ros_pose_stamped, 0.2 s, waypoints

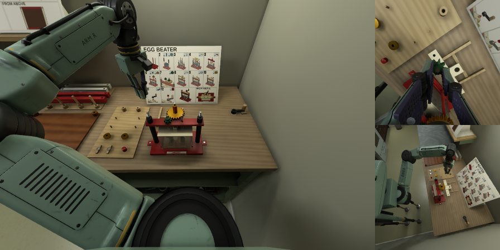R 679 184 183, 1 1 -100, 81 -58 0, 13. Base. Head 0 48. Camera 235 0 475, 67 0 -74, 0 -100 0
pose: {position: {x: 0.6790, y: 0.1844, z: 0.1830}, orientation: {x: -0.889, y: -0.458, z: -0.004, w: 0.001}}
gripper: {position: 0.0134}
base: {forward: 0.0000, left: 0.0000, turn_left: 0.000}
head: {pan: -0.001, tilt: 0.839}

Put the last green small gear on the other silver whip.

pose: {position: {x: 0.6564, y: 0.1388, z: 0.2074}, orientation: {x: -0.893, y: -0.449, z: 0.002, w: -0.002}}
gripper: {position: 0.0000}
head: {pan: 0.000, tilt: 0.839}
